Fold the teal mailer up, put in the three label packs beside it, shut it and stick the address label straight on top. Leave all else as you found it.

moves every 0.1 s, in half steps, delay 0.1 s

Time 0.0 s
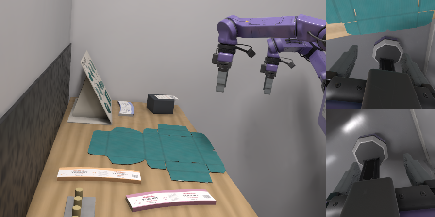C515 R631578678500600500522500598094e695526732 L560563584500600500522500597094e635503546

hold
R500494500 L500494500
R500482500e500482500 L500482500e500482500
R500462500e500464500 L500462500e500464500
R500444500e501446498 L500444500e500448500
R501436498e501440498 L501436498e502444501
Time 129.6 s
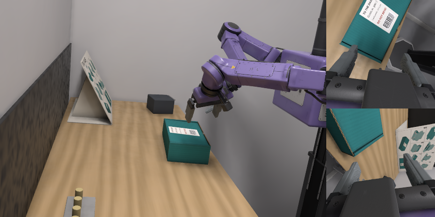C515 R548587627421561508438421495093e580517698 L543585560496584554591481536094e619533490

done
